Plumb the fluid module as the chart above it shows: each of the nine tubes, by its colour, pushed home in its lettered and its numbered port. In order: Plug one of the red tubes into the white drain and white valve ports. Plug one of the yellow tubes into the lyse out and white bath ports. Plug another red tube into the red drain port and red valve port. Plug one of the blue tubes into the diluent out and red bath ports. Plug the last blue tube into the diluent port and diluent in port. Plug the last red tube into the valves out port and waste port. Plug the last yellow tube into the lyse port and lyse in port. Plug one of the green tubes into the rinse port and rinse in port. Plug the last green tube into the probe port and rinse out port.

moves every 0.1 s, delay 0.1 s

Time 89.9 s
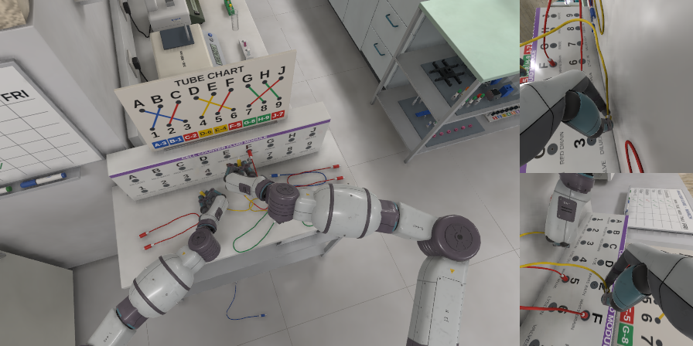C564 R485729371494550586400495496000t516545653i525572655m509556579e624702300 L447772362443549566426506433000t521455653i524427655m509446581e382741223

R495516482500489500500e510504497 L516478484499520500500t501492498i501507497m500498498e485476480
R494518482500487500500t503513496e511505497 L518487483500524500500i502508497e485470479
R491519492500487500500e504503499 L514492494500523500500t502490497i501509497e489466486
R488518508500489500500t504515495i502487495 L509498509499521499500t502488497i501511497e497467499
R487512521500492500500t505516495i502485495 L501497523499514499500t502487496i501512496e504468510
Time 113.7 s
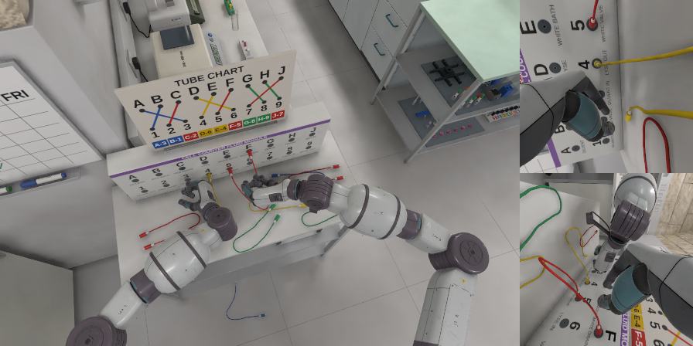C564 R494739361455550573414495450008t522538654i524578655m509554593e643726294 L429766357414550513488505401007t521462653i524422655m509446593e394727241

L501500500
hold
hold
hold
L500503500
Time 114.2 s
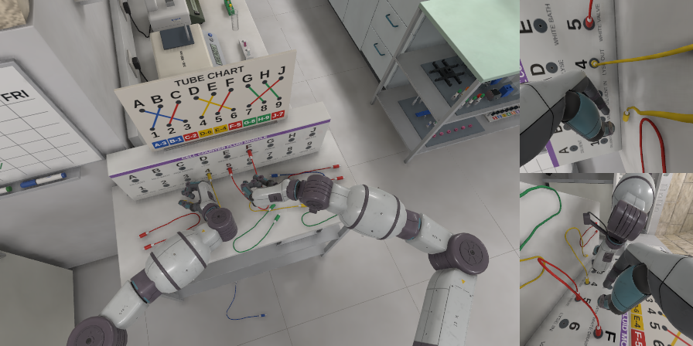C564 R495739361455550574413495450008t522538654i524578655m509554593e643726294 L429766357414550513488505401007t521462653i524422655m509446593e394727241

L501505500
L501507500
L501506500
L501506500500499500500
L501506500
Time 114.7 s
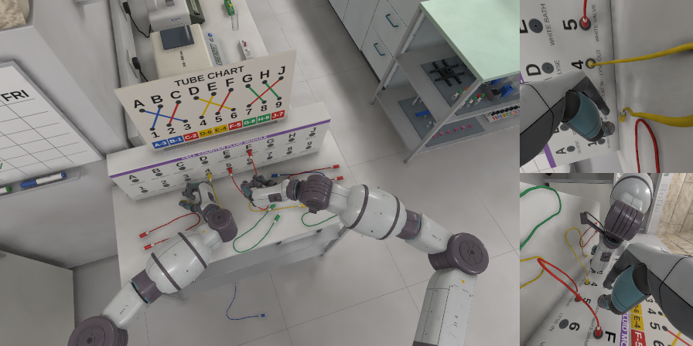C564 R495739361455550574413495450008t522538654i524578655m509554593e643726294 L429768357414550513488505401007t521462653i524422655m509446593e395729241

L501506500
L500506500
L500506501
L501506500
L501506500
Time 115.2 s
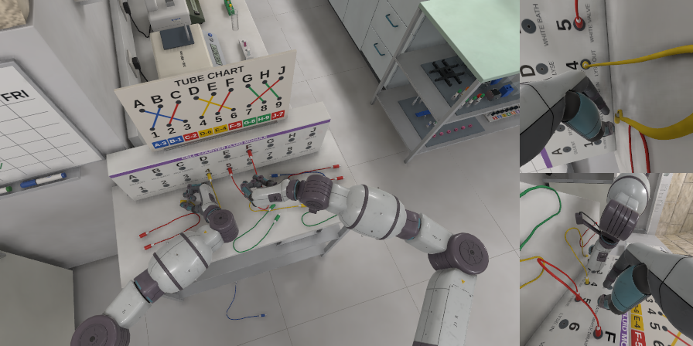C564 R494739361455550574413495450008t522538654i524578655m509554593e643726294 L429772357414550512489505401007t521462653i524422655m509446593e395731242

L501506500
L500507500
L500506500501499500500
L500506500
L500506500500500500500e501499501
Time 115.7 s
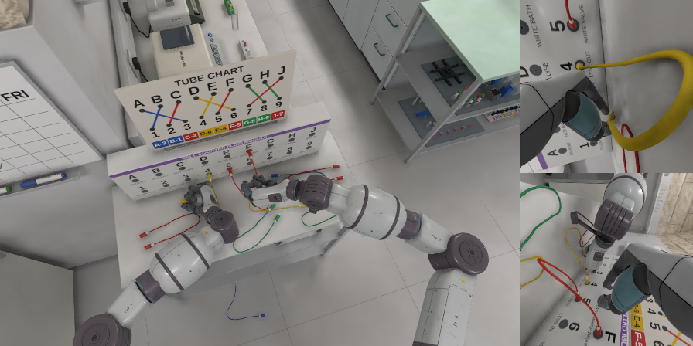C564 R494739361455550574413495450008t522538654i524578655m509554593e643726294 L430775357414550512489506401007t521462653i524422655m509446593e396733242

L500506500
L500503500
hold
hold
Lt501497500i500503500
Lt501495500i500505500
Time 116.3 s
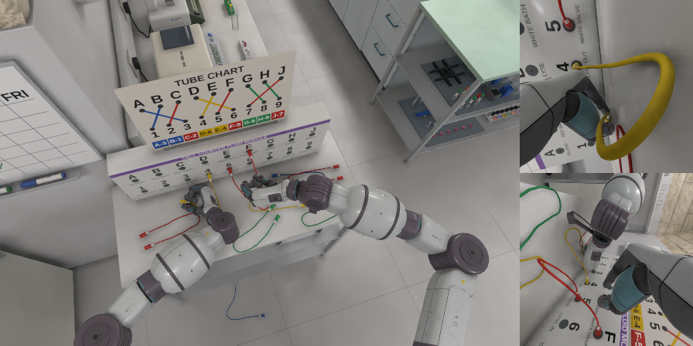C564 R495739361455550574413495450008t522538654i524578655m509554593e643726294 L430776357414550512489505401007t520461653i523422655m509446593e396732242

Li501505500
Lt501495500i501507500
Lt501495500i501507500
Lt501500500
Lt501496498i501507497m500500499
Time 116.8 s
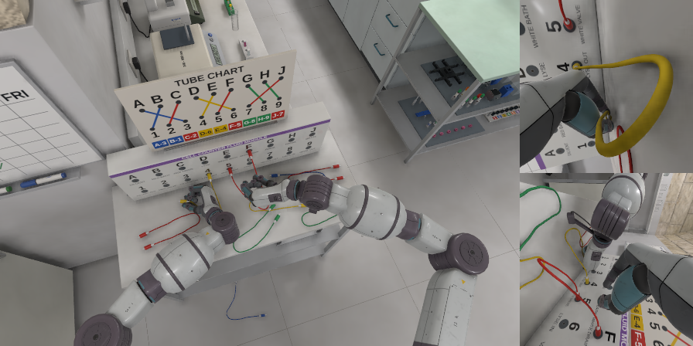C564 R495739361455550574413495450008t522538654i524578655m509554593e643726294 L430776357414550512489505401000t521456654i524426657m509446593e396732242

Lt501491497i502511496m500500496
Lt501487496i502514495
Lm500500496
Lm500500496
Lt502489497m500500496
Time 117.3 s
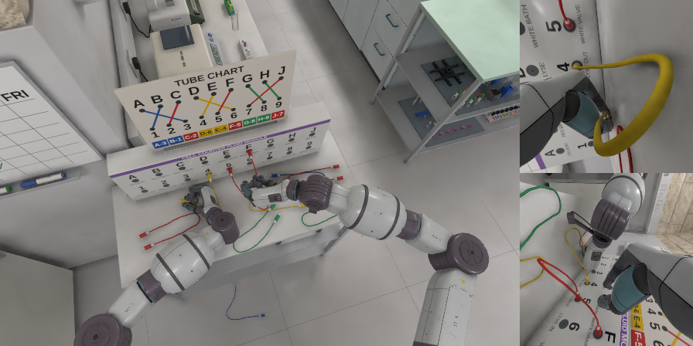C564 R495739361455550574413495450008t522538654i524578655m509554593e643726294 L430776357414550512489506401000t521455653i524427656m509446588e396732242

Lm500500496
hold
Lm500500496
L501498497
R501501500 L503486490500501500500m500500496
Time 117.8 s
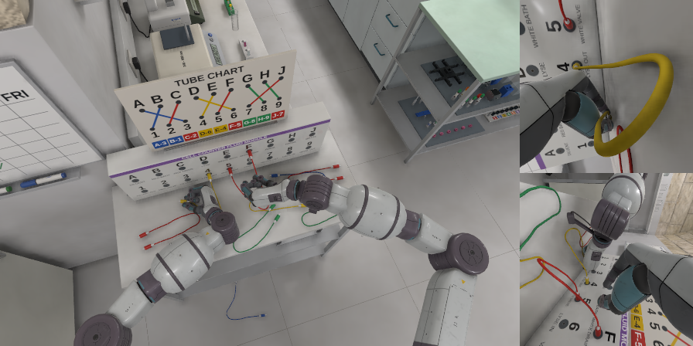C564 R495739361455550574413495450008t522538654i524578655m509554593e643726294 L430776357414550512489506401000t521455653i524427656m509445582e396732242

R504501499500501500500 L509473484500505500500t501490497i502512496m500499497
R509502496500502500500 L520463483500512500500t501491498i501510497e485481485
R515504493500504500500 L530464487500519500500t501493498i501509497e484480483
R519506492500505500500 L536468494500525500500t502491497i502510497e486482483
R521507493501506501500 L538474501499528500500t502489497i502511497e487486483
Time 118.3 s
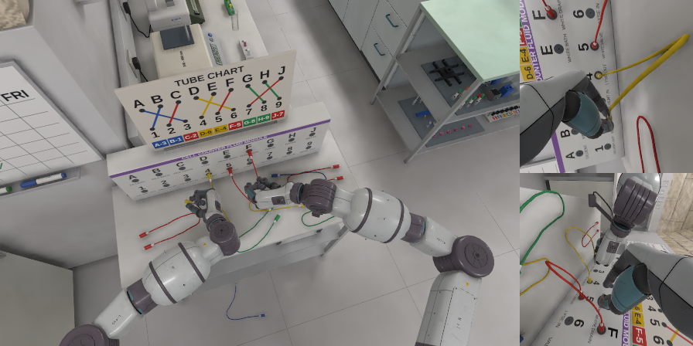C564 R500740359459550576411495455008t522538654i524578655m509554593e648726291 L441760351420549533465506407000t521456653i524428655m509444579e389724235

R520508493500506500500 L539477504499530499500t502488496i502512496e488488484
R521509493500506500500 L539478505500530499500t502487496e489489485
R520508492500505500500 L538477505500530499500e490487486
R521507492500505500500 L538476506500530499500e492485488
R521508492500506500500 L538477506500531499500e494484490
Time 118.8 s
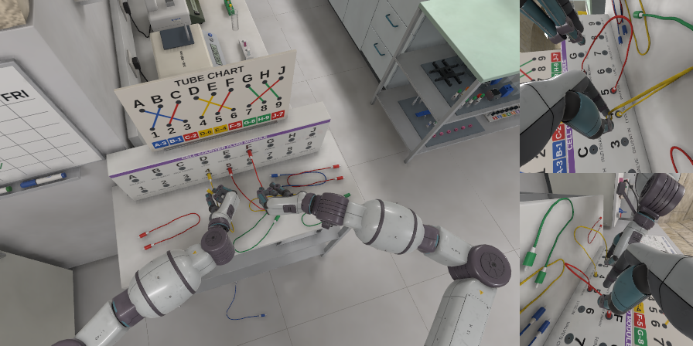C564 R510744356465550579407495463008t522538654i524578655m509554593e655727285 L460750355442550565427505432000t521456653i524428655m509444579e385719230

R520507493500506500500 L535478511500530499500e499479496
R518507494499505500500e514502488 L528480521500527499500e504472504
R514506495499504500500e512500490 L518484531500521499500
R509502498 L505488536500513499500
R503504498500501499500 L497497530500506499500
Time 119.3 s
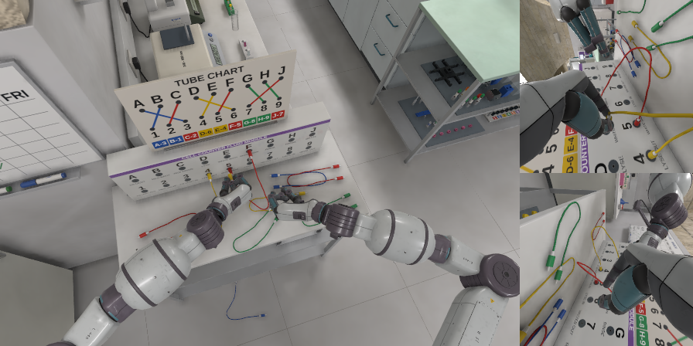C564 R519747352472550582404494471008t522538654i524578655m509554593e664728279 L475740367476550583405505470000t521456653i524428655m509444579e387705231

L496499517
Lt502489497i502511497
R500499500 L500499500t501490497i501510497
Lt501494498i501506498
Lm500500501
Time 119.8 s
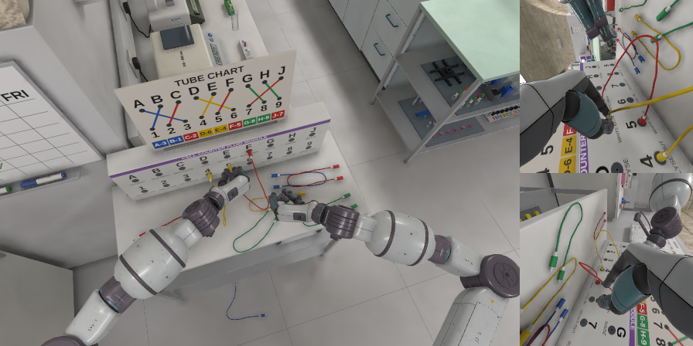C564 R519747352473550582404495471008t522538654i524578655m509554593e663728279 L474739371478550584404505472000t521456653i524428655m509444579e389704232

L500501501m500500502
L500501501
R501500500 L500501500
R501500500
hold
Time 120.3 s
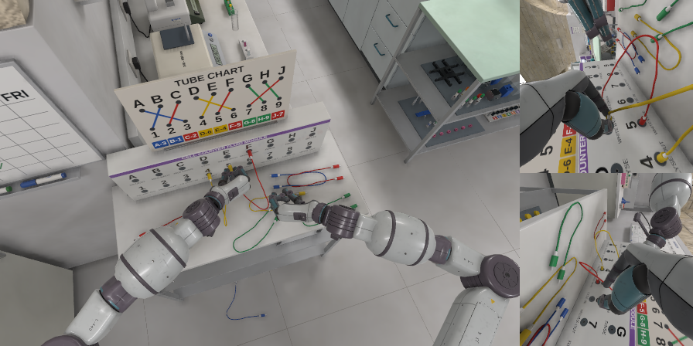C564 R520747352473550582404495471008t522538654i524578655m509554593e664728278 L475740371478550584404505472000t521457653i524427655m509444580e389704233

hold
Lt501494499m500500501
L500500501t501493498
L499499506499500500500t501490497i501509497
L497499512i501510497m500500499
L496498515m500500498
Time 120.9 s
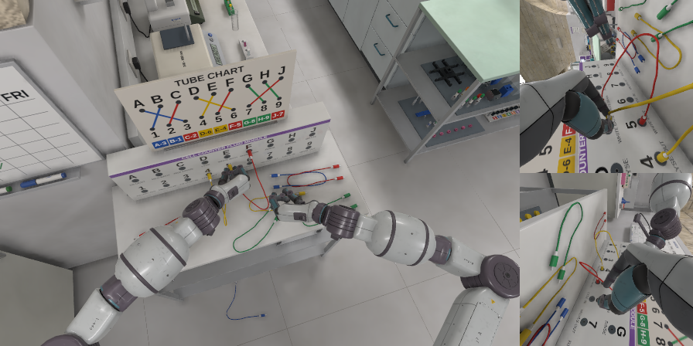C564 R520747352473550582404495471008t522538654i524578655m509554593e664728279 L474739373478550584404505472000t521456653i524428655m509444581e390703234

L495500513
L496500510
L497500507
L500499505
L501500504
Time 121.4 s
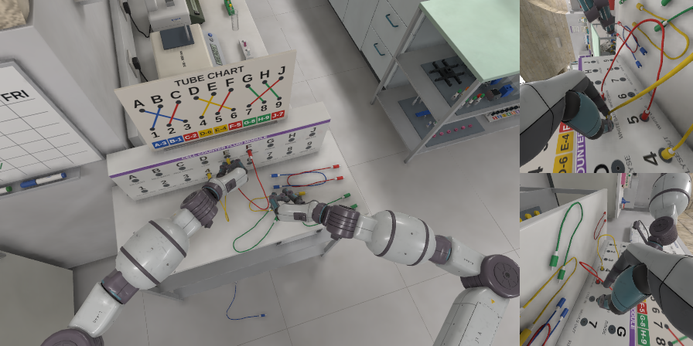C564 R520747352473550582404495471008t522538654i524578655m509554593e664728279 L473739378478551583404505472000t521456653i524428655m509444579e392702236

L500500503m500500499
L498501503t502489497i502512497
Lt501486496i502514495
Lt502484495i503516494
Lt502482494i503518493
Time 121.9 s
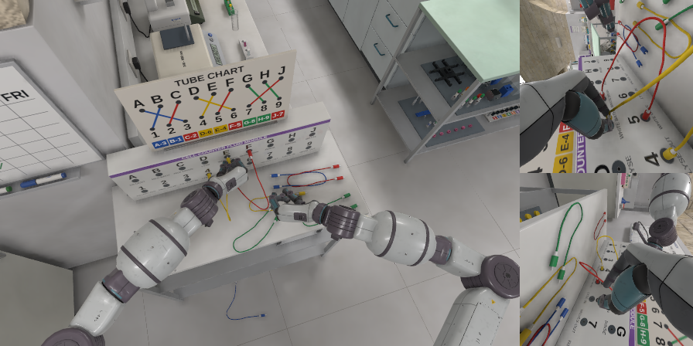C564 R520747352473550582404495471008t522538654i524578655m509554593e664728278 L473739379478550584404505472000t522456653i524428655m509444578e393702236

Lt502480493i503519493
Lt502478492i504521492
L499501503t502477492i504522492
L498501505i504523491
L498501505
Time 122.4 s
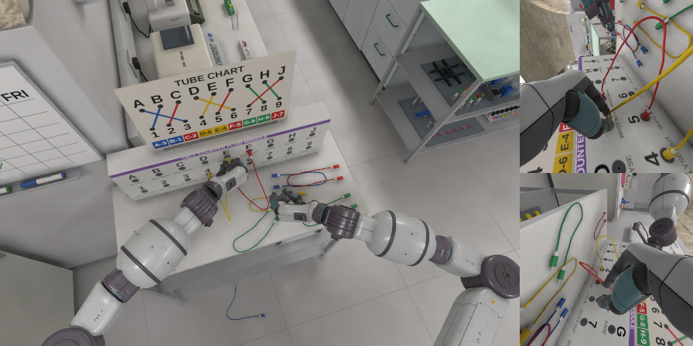C564 R520747352473550582404495471008t522538654i524578655m509554593e664728279 L473739379478550584404505472000t522455653i525428655m509444578e393702237

L497501506
hold
hold
hold
L496502506t502476491i504525490
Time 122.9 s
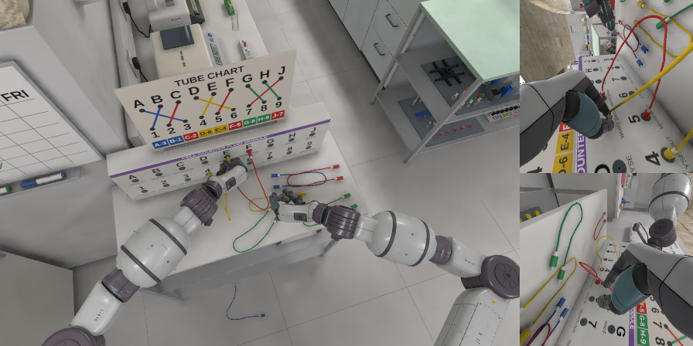C564 R520747352473550582404495471008t522538654i524578655m509554593e664728278 L473739379478551583404505472000t522455653i525428655m509444578e393701237

L495502507t502474490i504526489
L495502508
L495503508
L497504506
Lt506489496i495511495
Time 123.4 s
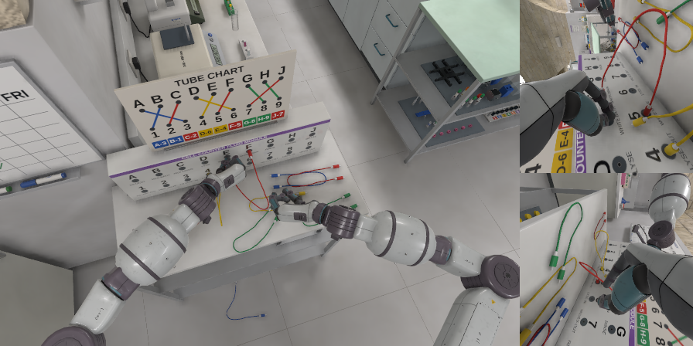C564 R520747353473550582404495471008t522538654i524578655m509554593e664728279 L471740382478551583404505472000t518438647i533445650m509444578e394701237

Lt506492497i496508496
Lt504514506i493488505m499501515
R500500500 Lt507511507i496491505
Lt507509506i496493504
L501500499t508514505i498488503m500500503
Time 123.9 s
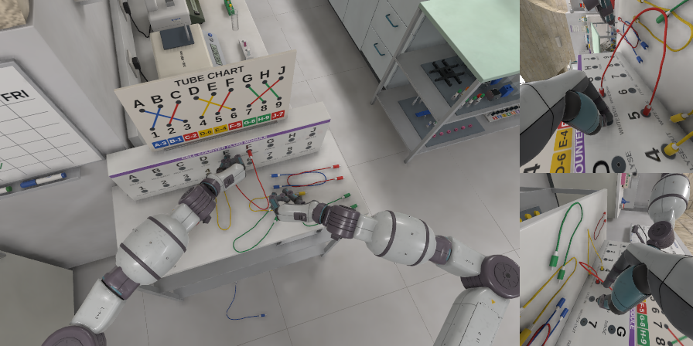C564 R520747352473550582404495471008t522538654i524578655m509554593e664728279 L471739381478550584404505472000t513441650i526440654m508446592e394701237

R500500500 L503499493t508517504i497485502
L506498486t508521503i498481502
L506498485t507520503i498481503
L504498487t502508500i500493500
L503500487i500498500
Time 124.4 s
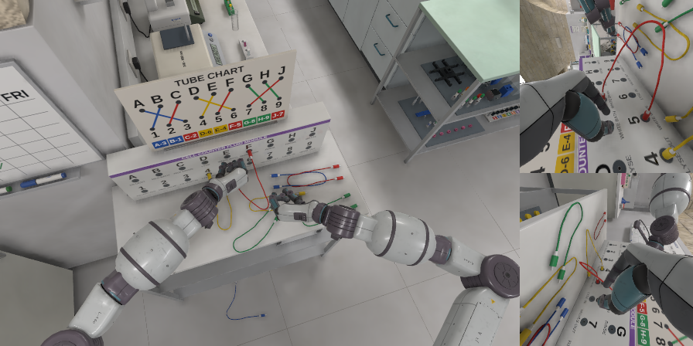C564 R520747352473550582404495471008t522538654i524578655m509554593e664728278 L473738376478550584404505472008t520462652i525422655m508446593e391702235

L505501484
L506500480t502500501i499500500
L506500479t501500501
L504500486
hold
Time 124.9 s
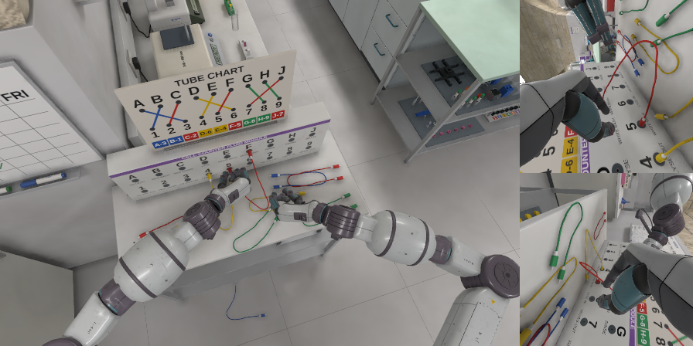C564 R520747352473550582404495471008t522538654i524578655m509554593e664728278 L476739367478550584404505472008t521462653i524421655m508446593e388705231

hold
hold
R499500500t500501500 L501484495499500500500e500483495
R496500498t500497500i500503500 L499471490497499499500
R486499494t500494500i499507500 L488477490492498497500
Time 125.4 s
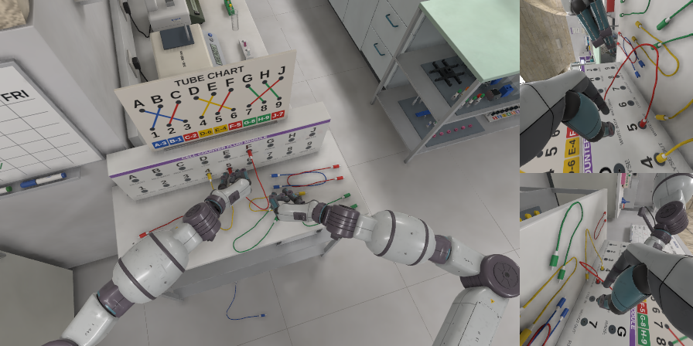C564 R519748353473550582404495471008t522538654i524578655m509554593e664729279 L476735366478551583404505472008t521462653i524421655m508446593e388703230

R476499491 L476500495485497495500
R468501490i499504500 L466521502482497494500
R467502491e477504517 L464535507482497493500
R470501491e479503515 L466542510483497494500
R475500491e481504513 L471543510485497495500
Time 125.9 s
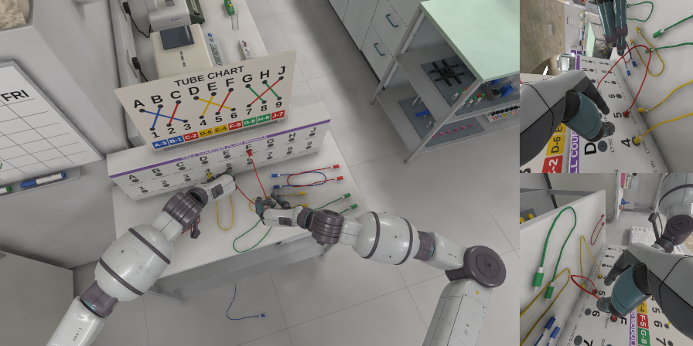C564 R505747348473550582404495472017t521532654i523584655m509555593e653731287 L460744365481574564406506465008t521462653i524421655m508446593e387699228

R483501492e486505509 L480546509489498496500
R490500496e490503506 L487547509493498498500
R495499499e495501503 L493542506497499499500
Re499500501 L497533502
L499518500
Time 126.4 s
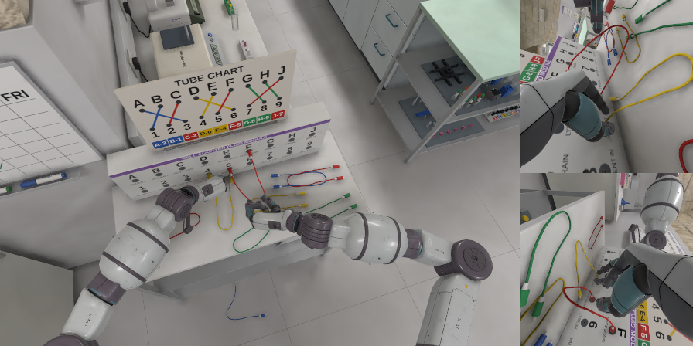C564 R500748346473550582404495472017t521532654i523584655m509555593e648732290 L454765369482582554407505462008t521462653i524421655m508446593e388708232

R500499499
hold
hold
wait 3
L500499499
hold
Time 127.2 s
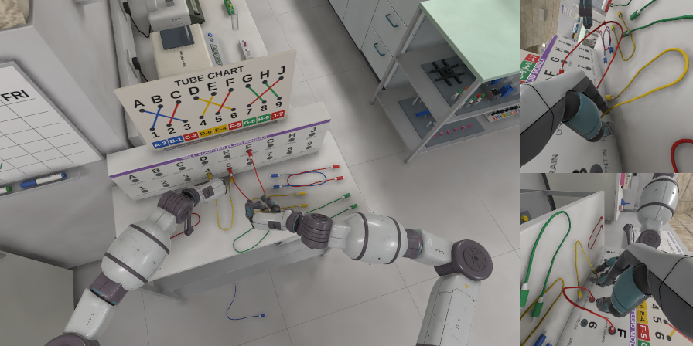C564 R500747346473550582404495472017t521532654i523584655m509555593e648732290 L454767369482582555408505462008t521462653i524421655m508446593e388710232

hold
hold
Lt503482496i504514496
hold
Lt503482496i504513496
Lt502488497i502511495
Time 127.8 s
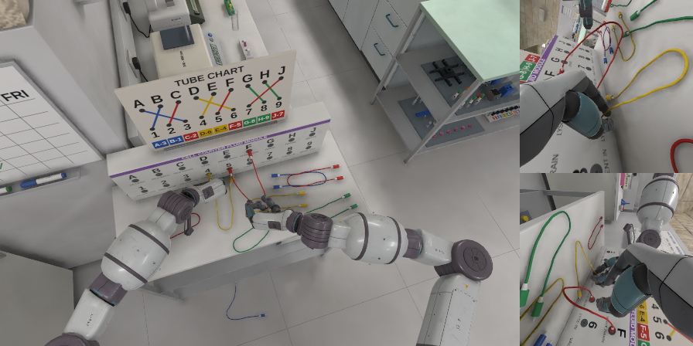C564 R500747346473550582404495472017t521532654i523584655m509555593e648732290 L454767368482582555408505462000t523449651i527432652m508446593e387710232

Li502511495
Lt501491497
Li500511495
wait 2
R500496500495503501500 L501491495
R500493500489505502500 L503482489
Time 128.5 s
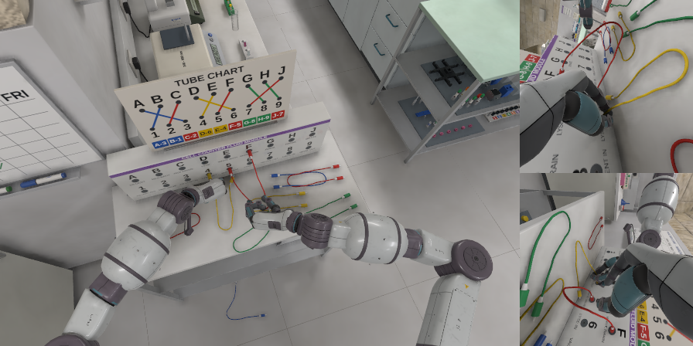C564 R500748346473551582404495472017t521532654i523584655m509555593e648732290 L454767368482582555408505462000t524447651i530433652m508446593e387710231

R501489501485507503500 L504474485
R501490501483508503500 L505472483i500511495
R502489502482509503500 L506471482e496481489
R502489502482509503500 L506470482
R503489502482509503500 L505471482
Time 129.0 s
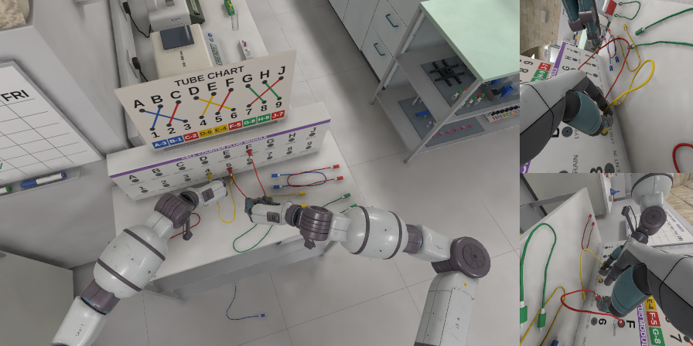C564 R500744346479568570402485486017t522532654i523584655m509555593e645729292 L456756361482582555408505462000t524447651i530433652m508446593e385704227

R502490501482508503500e493490504 L505472483499500500500
R502490502482509503500e493491504 L505472484
R502491503482509503500e493493504 L505472483
R502492503482509503500e493495504 L506472483
R501491502482508503500e492493504 L505472484
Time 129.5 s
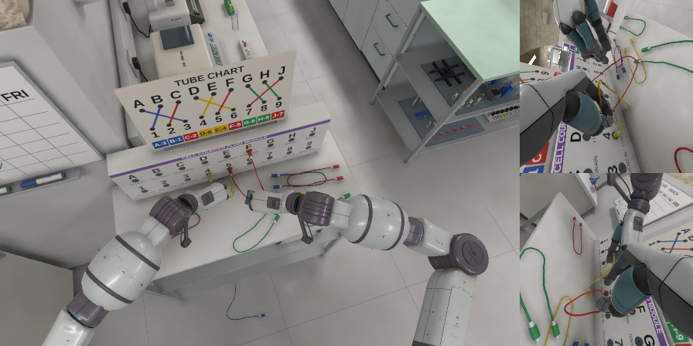C564 R502740346484586548403478507017t522532654i523584655m509555593e642725294 L459741352482582555408505462000t524447651i530433652m508446593e383697221

R497493501483508503500e490494505 L505472485499501500500
R493496500483509504500 L503471487498501499500
R490501499482509503500 L503470488497502499500i499511495
R488502498482508503500 L503470489496502499500e502489497
R486503497482508503500 L503471490496502499500e503488498
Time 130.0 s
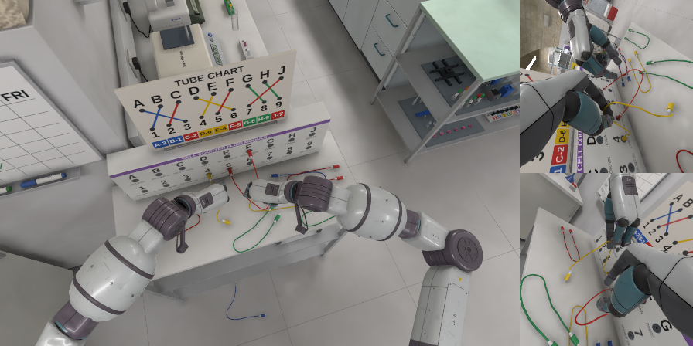C564 R500737345483596521407477529017t522532654i523584655m509555593e637724297 L461727345483583553407505463000t523447651i530434652m508446593e382691217

R486504497483509503500 L503470491496502498500e503488498
R485504496483509503500 L503470491496503498500
R485504497482509504500 L503470490496503499500
R485504496482508504500 L503468489497503499500
R486503495483508503500 L505464488497502498500i500511495
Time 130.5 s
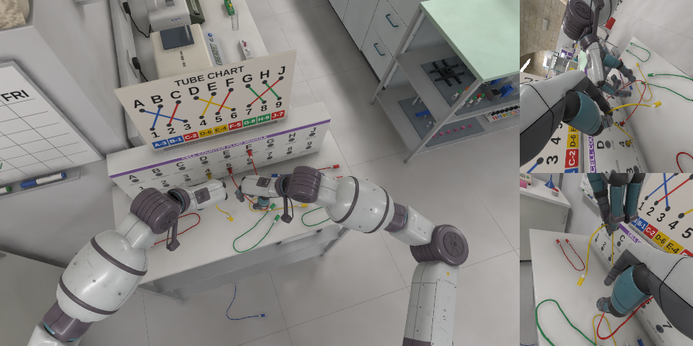C564 R491740343477597490415485550017t522532654i523584655m509555593e628726301 L462713341488587547406504467000t524447651i530433652m508446593e384686217

R486502493483508503500e488502504 L506459485497502498500i500511495e506484499
R487501491483508504500 L509454481497503498500i500512495
R489500491485508504500 L510451478498503498500i499513495
R491499490487507503500 L511449477499503497500i499513495
R496497492493504502500 L505469483i498511495
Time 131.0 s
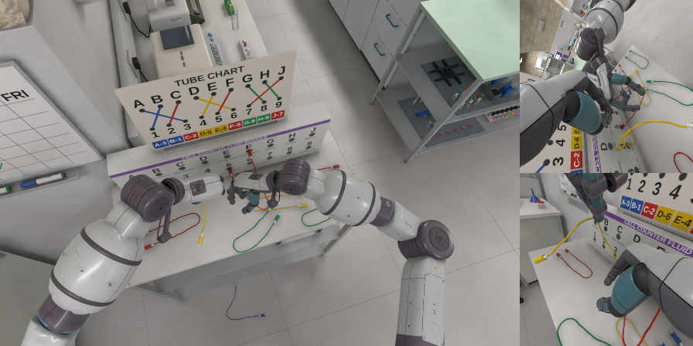C564 R483743341470589467423497563017t522532654i523584655m509555593e623728302 L463703339491590542405504471000t524442650i531430654m508446593e386682218

R498502499497502500500 L499498499i499511495
R497505505 L497508507499500500500
Li499512495
Li499512495
L501498497
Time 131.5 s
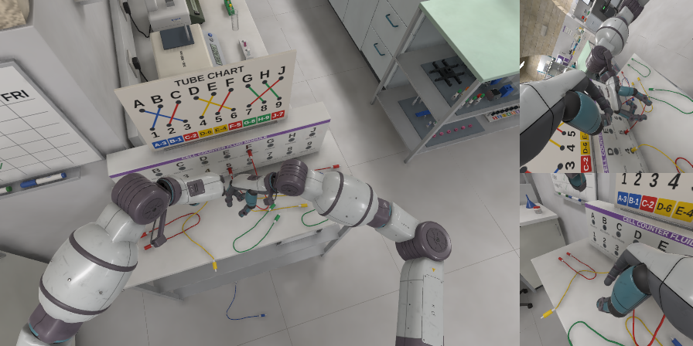C564 R482743340467587462425501566017t522532654i523584655m509555593e622729303 L464695335493591542404505472000t523443650i531430654m508446593e386680217

hold
R500501501
hold
R498500493
R495499477
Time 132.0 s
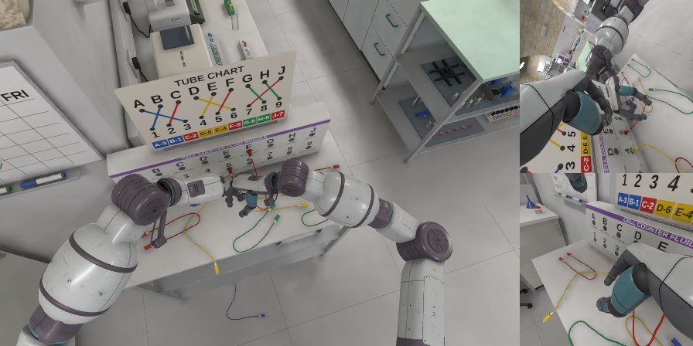C564 R482742339467587462425500566017t522532654i523584655m509555593e622729303 L464695334492591542404505472000t523443650i531430653m508446593e386680217

R493499467
R493499467e504497499 L500499499
R494500476e504496499
R497500488
hold
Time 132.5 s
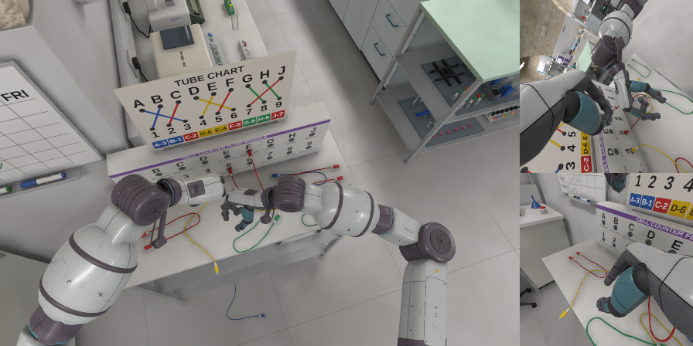C564 R479742326467587463425500567017t522532654i523584655m509555593e623728302 L464695334492591542404505472000t523443650i531430653m508446593e386680217

hold
hold
R503500512
R505500523
R507500533
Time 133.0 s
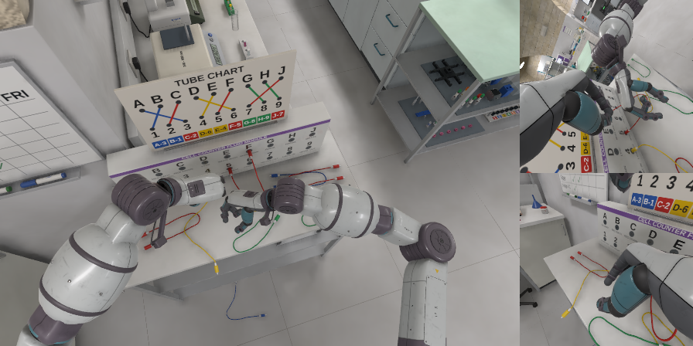C564 R479742327467587463425500566017t522532654i523584655m509555593e623728302 L464695334492591542404505472000t523443650i531430653m508446593e386680217

R506500532
R499499516
R491499497e494497502
R491499491e497496501
R496499495
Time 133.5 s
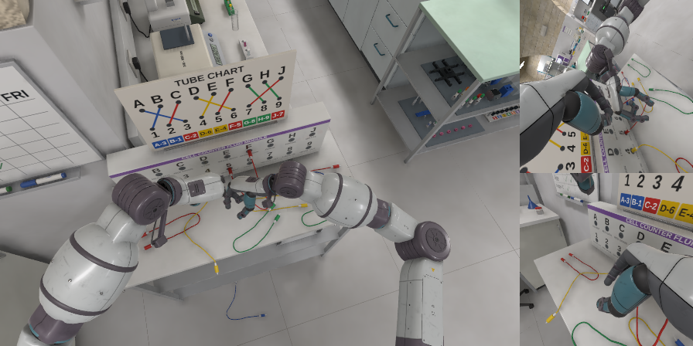C564 R479742336467587462425501566017t522532654i523584655m509555593e620728303 L464695334492591542404505472000t523443650i531430653m508446593e386680217

hold
hold
hold
hold
R498502489
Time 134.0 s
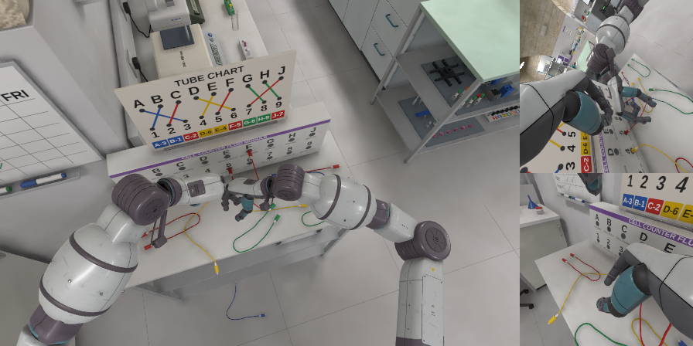C564 R479742336467587463425500566017t522532654i523584655m509555593e620728303 L464695334492591542404505472000t523443650i531430653m508446593e386680217

R498504480
R498506476
R499504479
R499503487
hold
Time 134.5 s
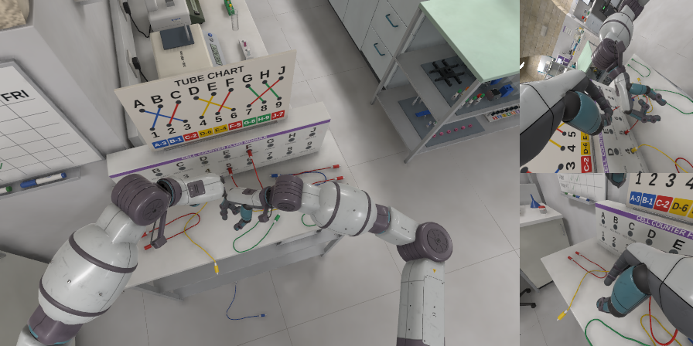C564 R478743326467587463425500566017t522532654i523584655m509555593e622729303 L464695334492591542404505472000t523443650i531430653m508446593e386680217

hold
hold
R505505496497501508500e518514493
R511512492494502516500e532529486
R516519490492503522500e543543478
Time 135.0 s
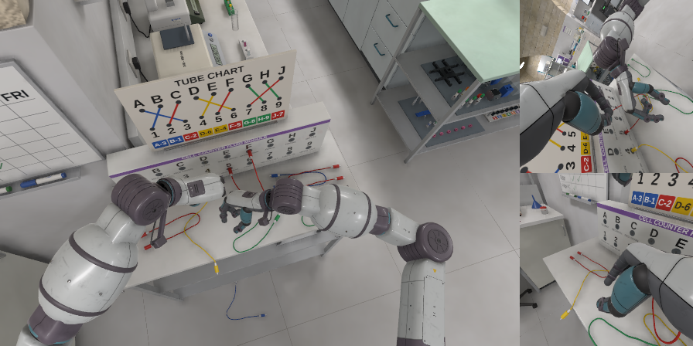C564 R478745325461584461426497567017t522532654i523584655m509555593e628734300 L463695334493591542404505472000t523443650i531430653m508446593e386680217

R517519489492503525500e541548474
R514518485491503526500e538549471
R510515482491502524500e530544473
R499505479494502516500
R490495478
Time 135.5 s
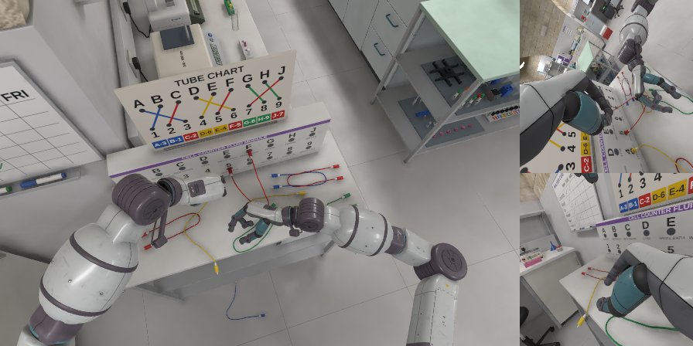C564 R483751319433559455433479572017t522532654i523584655m509555593e643752290 L464695334492590542404505472000t523443650i531430653m508446593e386680217

R489492484
hold
hold
hold
R500500500
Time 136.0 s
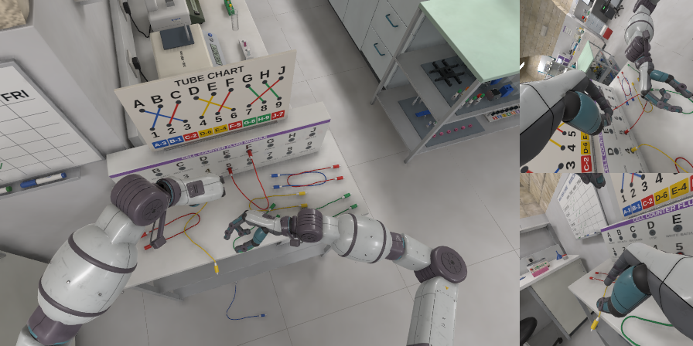C564 R480750313429554455436477573017t522532654i523584655m509555593e643753289 L464695334492591542404505472000t523443650i531430653m508446593e386680217

hold
R500497507501499496500
R503493520504498489500
R505487532507498482500
R507485539508497477500
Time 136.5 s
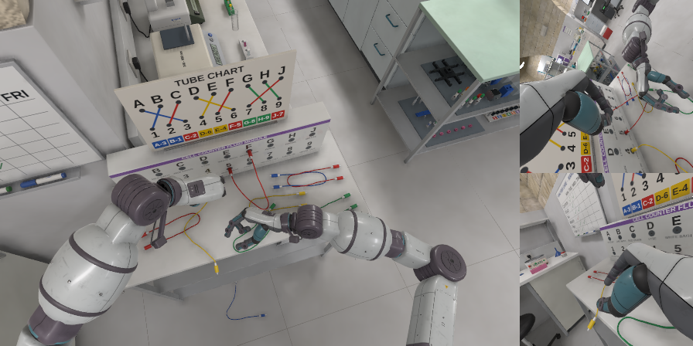C564 R481749316433559455433479572017t522532654i523584655m509555593e641751291 L464695334492590542404505472000t523443650i531430653m508446593e386680217

R505484540508497475500e471454522
R503484538509497475500e466452521
R497488522508498480500
R489493499505499489500
R487499486
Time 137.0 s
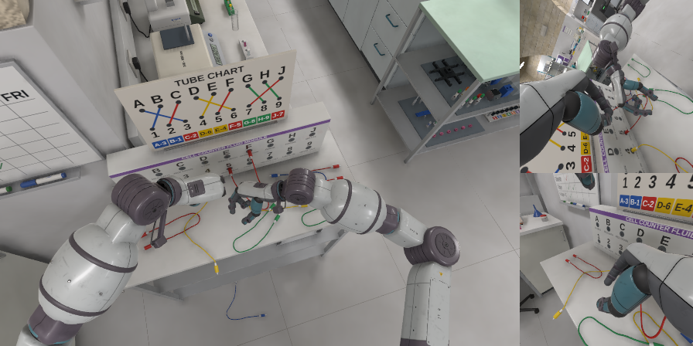C564 R484742334464585461425498566017t522532654i523584655m509555593e627731301 L464695334492591542404505472000t523443650i531430653m508446593e386680217

R492500489
hold
hold
hold
R505504490500500499500
